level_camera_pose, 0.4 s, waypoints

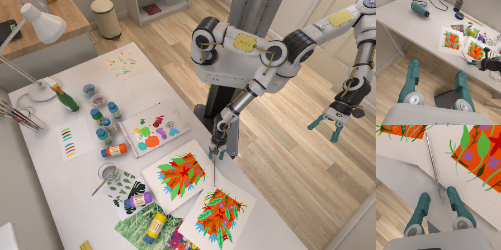R 169 868 286, -3 87 -50, -100 0 7, 34. L 523 613 296, -48 57 -67, -82 -1 57, 72. Camera 909, 4 89 46, 100 -4 0
R542717322497587450400500507034 L631653324452557433418499557072

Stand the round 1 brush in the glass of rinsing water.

R543718322496587450400500507012
